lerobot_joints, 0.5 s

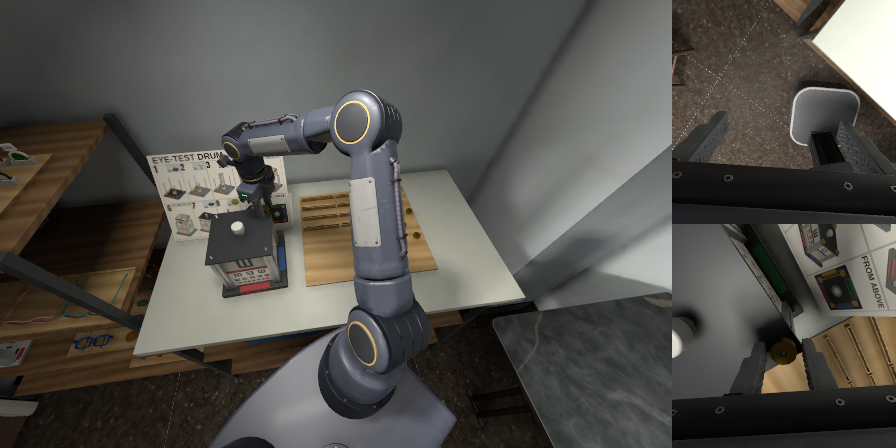R joints 12 38 21 82 -36 68 -10, 539 -230 1042, 0 0 -100, 51 -86 0, 35. L joints 5 9 -1 90 -20 79 -2, 423 331 1174, 0 0 -100, 0 -100 0, 110. Torso joints 596. Base. Head -42 52. Camera 29 -50 1603, 45 -41 -79, -67 -74 0
{"right_j1.pos": 11.9, "right_j2.pos": 38.5, "right_j3.pos": 21.3, "right_j4.pos": 81.6, "right_j5.pos": -35.9, "right_j6.pos": 68.4, "right_j7.pos": -9.8, "right_grip.pos": 32, "left_j1.pos": 4.6, "left_j2.pos": 9.4, "left_j3.pos": -1.2, "left_j4.pos": 90.3, "left_j5.pos": -20.1, "left_j6.pos": 78.9, "left_j7.pos": -2.1, "left_grip.pos": 100, "t1.pos": 596.1, "forward.pos": 0.0, "left.pos": 0.0, "turn_left.pos": 0.0, "pan.pos": -42.2, "tilt.pos": 52.0}

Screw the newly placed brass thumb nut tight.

{"right_j1.pos": 18.0, "right_j2.pos": 40.5, "right_j3.pos": 31.7, "right_j4.pos": 81.6, "right_j5.pos": -42.8, "right_j6.pos": 71.4, "right_j7.pos": -65.6, "right_grip.pos": 13, "left_j1.pos": 4.6, "left_j2.pos": 9.4, "left_j3.pos": -1.2, "left_j4.pos": 90.3, "left_j5.pos": -20.1, "left_j6.pos": 78.9, "left_j7.pos": -2.1, "left_grip.pos": 100, "t1.pos": 595.8, "forward.pos": 0.0, "left.pos": 0.0, "turn_left.pos": 0.0, "pan.pos": -42.2, "tilt.pos": 52.0}
